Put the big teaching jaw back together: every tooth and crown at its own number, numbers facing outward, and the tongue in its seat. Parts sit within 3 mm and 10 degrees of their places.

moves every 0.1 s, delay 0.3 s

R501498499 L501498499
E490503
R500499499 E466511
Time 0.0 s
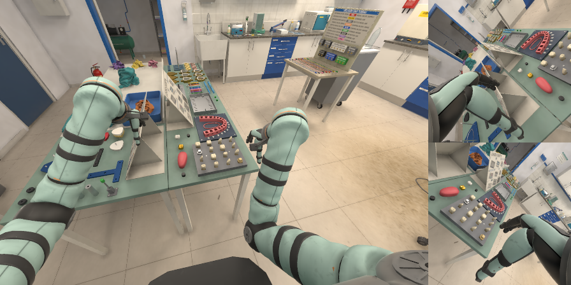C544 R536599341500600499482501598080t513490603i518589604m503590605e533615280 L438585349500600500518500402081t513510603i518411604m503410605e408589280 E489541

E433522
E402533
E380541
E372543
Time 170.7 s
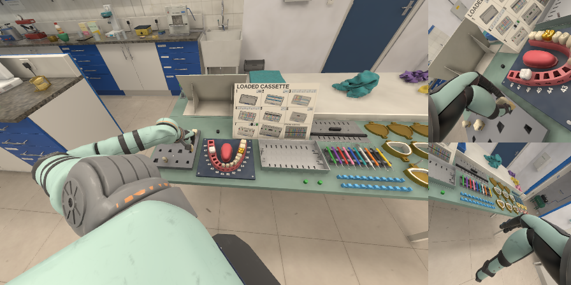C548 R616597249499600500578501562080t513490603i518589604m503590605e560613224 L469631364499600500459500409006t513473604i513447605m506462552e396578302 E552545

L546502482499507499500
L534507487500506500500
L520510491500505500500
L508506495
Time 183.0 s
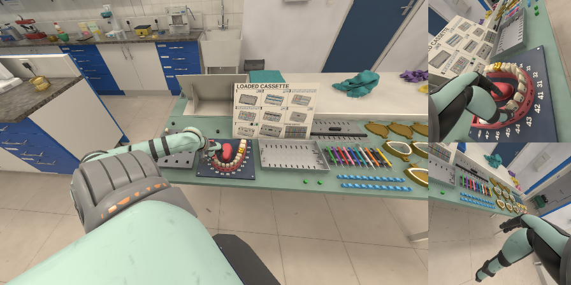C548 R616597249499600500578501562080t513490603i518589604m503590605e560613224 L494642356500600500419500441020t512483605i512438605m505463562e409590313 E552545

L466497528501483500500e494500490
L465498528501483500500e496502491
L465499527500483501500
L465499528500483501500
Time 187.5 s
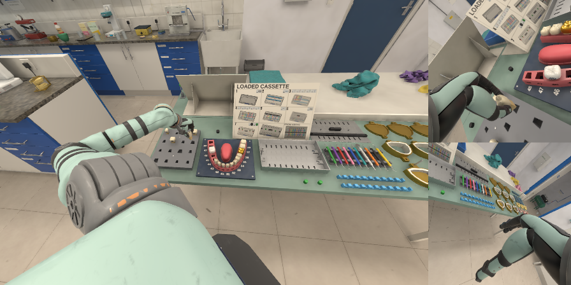C548 R616597249499600500578501562080t513490603i518589604m503590605e560613224 L464631383500600500446500416009t513475604i513445605m506462553e401579310 E552545

L529498476500517499500
L529499476499517500500
L529501477499517500500
L528503477500517500500e510505510
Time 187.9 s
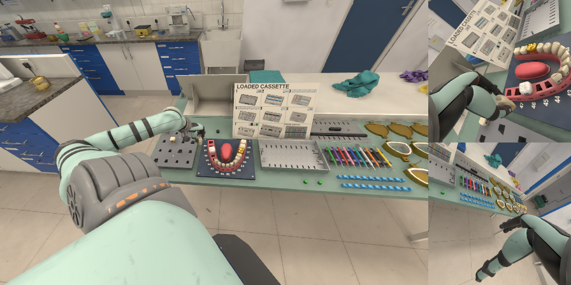C548 R616597249499600500578501562080t513490603i518589604m503590605e560613224 L477631373500600501426501433009t513475604i513445605m506462553e402578312 E552545

L524505480500515499500e509508507
L515508487500512499500e507507505
L507507493499507499500e505506503
hold
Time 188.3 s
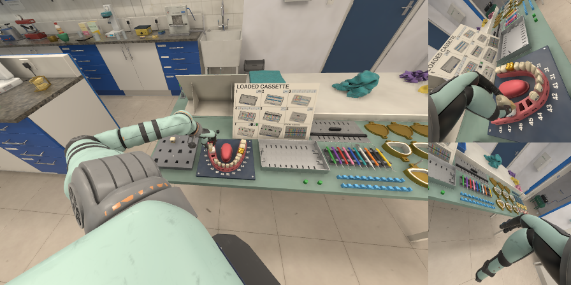C548 R616598249499600500578501562080t513490603i518589604m503590605e560613223 L488632365500600500413500451009t513475604i513445605m506462553e405579317 E552545

L500499499500501500500
hold
hold
L500507498
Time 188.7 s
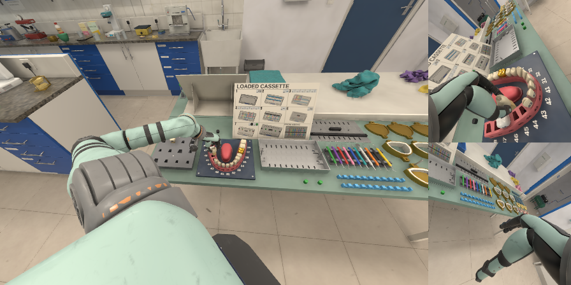C548 R616597249499600500578501562080t513490603i518589604m503590605e560613224 L492635361501600500408501462009t513475604i513445605m506462553e407581318 E552545

L500515498501499501500
L500518499
L500519498500500500500
L500516499
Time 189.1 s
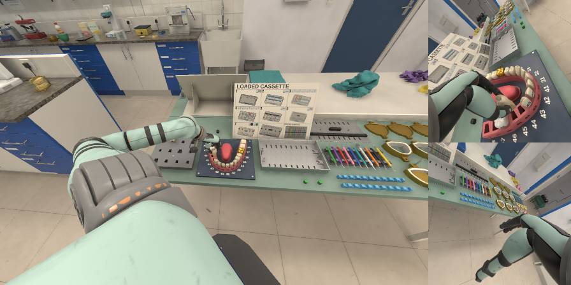C548 R616597249499600500578501562080t513490603i518589604m503590605e560613224 L492638361500600500408500462009t513475604i513445605m506462553e408582318 E552545

L499513499
L499510498
L500506498
L500504499
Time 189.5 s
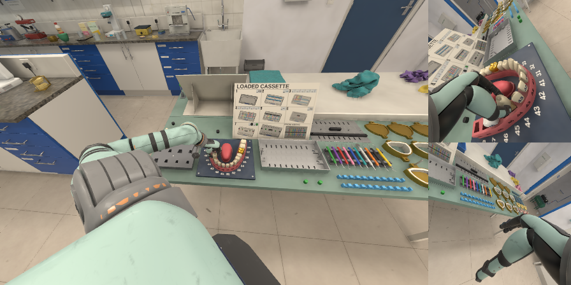C548 R616597249499600500578501562080t513490603i518589604m503590605e560613224 L492645361500600500408500462009t513475604i513445605m506462553e409587316 E552545

L500502499
L500500499
hold
hold
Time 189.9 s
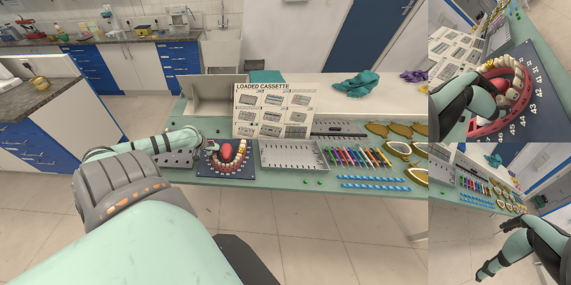C548 R616597249499600500578501562080t513490603i518589604m503590605e560613224 L492650361500600500408500462009t513475604i513445605m506462553e410589315 E552545

Lt500490497i502510497
Lt500497499i501503499
Lt500501500i500499500
Lt500501500
Lt500502500i499498500
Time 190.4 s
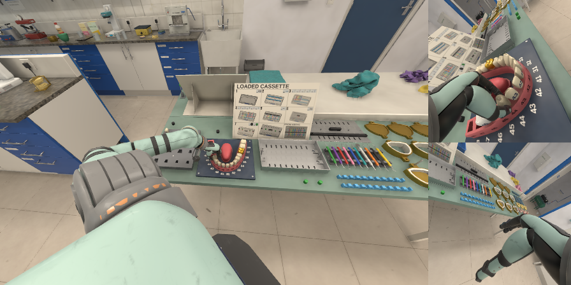C548 R616597249499600500578501562080t513490603i518589604m503590605e560613224 L492650361500600500408500462009t513475604i513445605m506462553e410590315 E552545

Li500498500
Lt500506500i500495500m500500501
Lm500501505
hold
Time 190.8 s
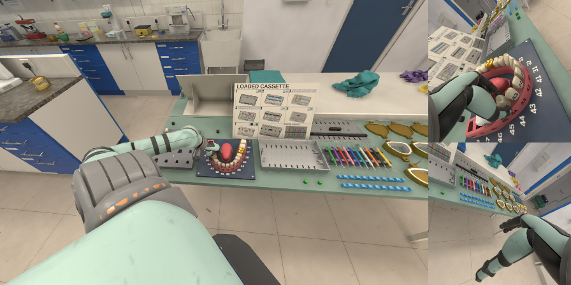C548 R616597249499600500578501562080t513490603i518589604m503590605e560613224 L492650361500600500408500462013t512478604i512443605m506462553e410590315 E552545

Lm500500505
L500497499m500500505
L500492499
L500486498m500501503
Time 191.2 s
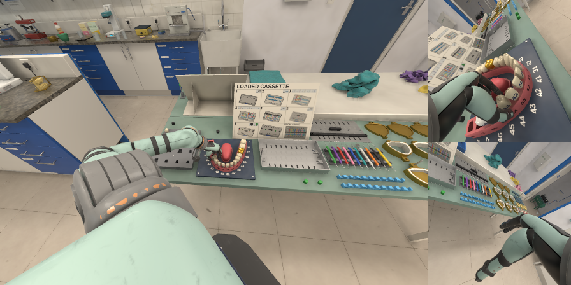C548 R616597249499600500578501562080t513490603i518589604m503590605e560613224 L492650361500600500408500462019t512483604i513439605m506463557e410590315 E552545

L500479498
L498475500500499500500t500502500i500498500e495488503
L489478507500495500500
L479483515500490500500
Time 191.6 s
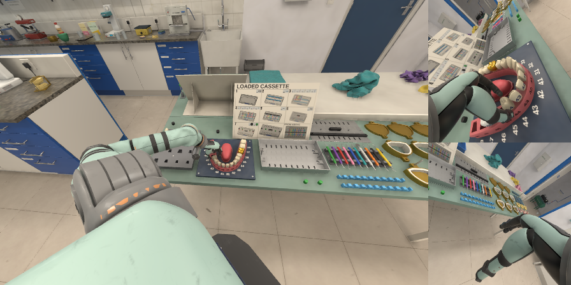C548 R616597249499600500578501562080t513490603i518589604m503590605e560613224 L492646361500600500408500462020t512483604i513438605m506464561e410588316 E552545

L469490522500486500500
L463495527500484500500
L461498529500483500500e492498490
L461499529501483500500e494500491
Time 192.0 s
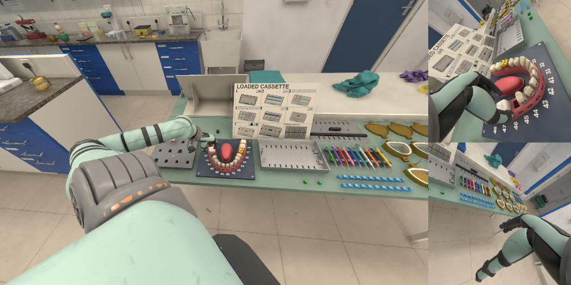C548 R616598249499600500578501562080t513490603i518589604m503590605e560613224 L486638366500600500412500452022t512485604i513436605m506464562e406582316 E552545

L461499529501484501500e496499494
L461498529501484501500
L460499528500483501500
L460499528500483501500
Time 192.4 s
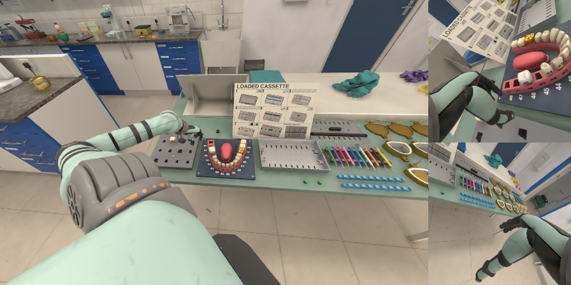C548 R616597249499600500578501562080t513490603i518589604m503590605e560613224 L471637378501600500425500434022t512485604i512436605m506464562e402579312 E552545

L461498529501483501500
L461498529501483501500
L460499529501483500500
L461499529501483500500
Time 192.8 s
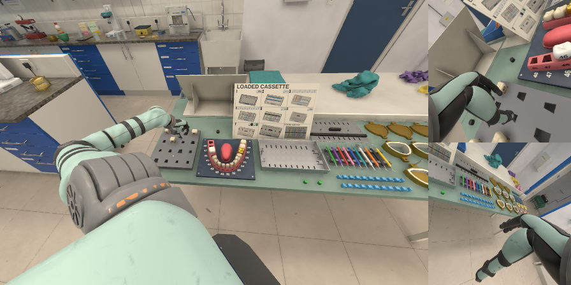C548 R616598249499600500578501562080t513490603i518589604m503590605e561613223 L451637393500600499447500415022t512485604i513436605m506464562e402579312 E552545

L461500529501484501500
L462502528501484501500
L469508523501485501500
L477515516500488501500
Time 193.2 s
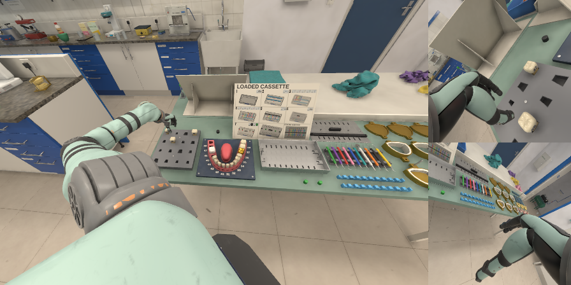C548 R616598249499600500578501562080t513490603i518589604m503590605e561613223 L434637406501600499470500405022t512485604i513436605m506464562e404578315 E552545

L488519508500493501500
L497521501
L500518499
L501513498
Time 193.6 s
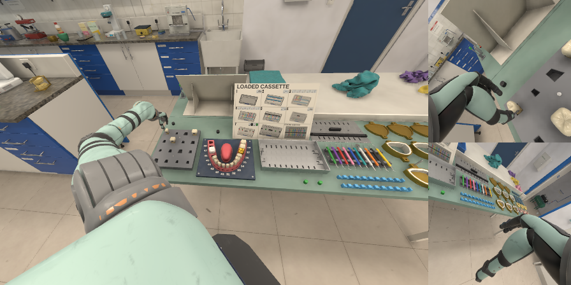C548 R616598248499600500578501562080t513490603i518589604m503590605e561613223 L422643415501600499489499401022t512485604i513436605m506464562e410581321 E552545

L500507498
L500504498
hold
L500499499
